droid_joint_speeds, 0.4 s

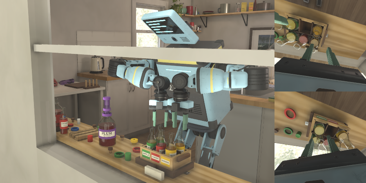R joints 116 6 -100 107 79 -75 74, 394 72 185, 17 12 -98, -50 87 2, 44. L joints 118 51 -97 118 -89 86 -113, 434 219 216, 0 0 -100, 0 100 0, 44. Torso joints 440. Base. Camera 1470 949 599, -71 -68 -18, -69 72 0

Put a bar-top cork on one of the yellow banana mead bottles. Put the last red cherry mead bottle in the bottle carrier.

[0.22, 0.46, 0.16, 0.47, 0.23, -0.13, 0.01, 0.60, -0.03, -0.48, 0.04, -0.17, -0.06, -0.03, -0.07, 0.60, 0.001, 0.000, 0.000, 0.000]
